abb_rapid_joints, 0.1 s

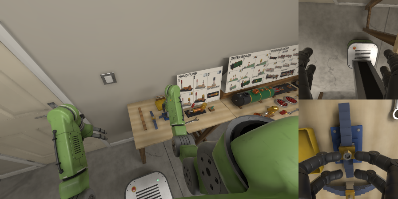R joints 13 2 31 76 124 142 -66, 501 -296 51, 0 0 -100, -100 4 0, 20, tips 19 -18 130, 18 18 130, -18 18 130, -18 -18 131. L joints 4 -45 95 67 111 158 -163, 402 221 173, 0 0 -100, 0 -100 0, 126, tips 18 74 147, 18 -74 147, -18 -74 147, -18 74 147. Torso joints 814. Base. Camera 106 -23 776, 61 -19 -77, -30 -95 0
T_ROB_R: MoveAbsJ [13.1,2.5,31.4,76.1,124.4,141.9,-66.1], vmax, fine, tool0;
T_ROB_R: g_MoveTo 20.0;
T_ROB_R: Set_thumb [18.5,-18.1,130.2];
T_ROB_R: Set_index [18.4,17.9,130.3];
T_ROB_R: Set_middle [-18.4,17.6,130.4];
T_ROB_R: Set_ring [-18.4,-17.7,130.6];
T_ROB_L: MoveAbsJ [4.3,-45.4,95.3,66.6,111.0,158.3,-163.3], vmax, fine, tool0;
T_ROB_L: g_MoveTo 126.1;
T_ROB_L: Set_thumb [18.4,74.0,146.6];
T_ROB_L: Set_index [18.4,-74.1,146.5];
T_ROB_L: Set_middle [-18.4,-74.1,146.5];
T_ROB_L: Set_ring [-18.4,74.1,146.5];
Set_torso [813.8];
Set_base [0.0,0.0,0.0];

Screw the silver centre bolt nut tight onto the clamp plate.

T_ROB_R: MoveAbsJ [13.5,-1.5,37.0,73.8,125.5,140.5,-94.0], vmax, fine, tool0;
T_ROB_R: g_MoveTo 20.1;
T_ROB_R: Set_thumb [18.5,-18.4,130.2];
T_ROB_R: Set_index [18.4,18.2,130.0];
T_ROB_R: Set_middle [-18.4,17.7,130.3];
T_ROB_R: Set_ring [-18.4,-17.1,130.3];
T_ROB_L: MoveAbsJ [4.3,-45.4,95.2,66.6,111.0,158.2,-163.3], vmax, fine, tool0;
Set_base [-0.1,-0.1,0.0];
